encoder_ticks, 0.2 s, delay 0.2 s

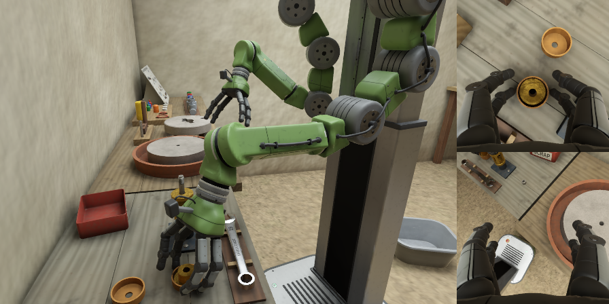R joints 32 -35 22 144 156 147 170, 328 -192 185, 46 35 -82, 50 -86 -9, 126, tips 18 -74 147, 18 74 147, -18 74 147, -18 -74 147. L joints 3 -14 55 53 148 77 -92, 600 261 27, 46 18 -87, 35 -94 0, 61, tips 18 39 147, 18 -38 147, -18 -39 147, -18 39 147. Torso joints 742. Base. Camera 670 680 425, -35 -87 -36, -93 37 -1
2407,1652,2297,3686,3817,3725,3978,126,18,-74,147,18,74,147,-18,74,147,-18,-74,147,2079,1886,2677,2647,3736,2929,1000,61,18,39,147,18,-38,147,-18,-39,147,-18,39,147,742,0,0,2048

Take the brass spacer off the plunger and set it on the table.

2406,1653,2297,3686,3817,3725,3979,126,18,-74,147,18,74,147,-18,74,147,-18,-74,147,2079,1884,2682,2649,3734,2936,996,64,18,40,147,18,-40,146,-18,-40,147,-18,40,147,742,0,0,2048
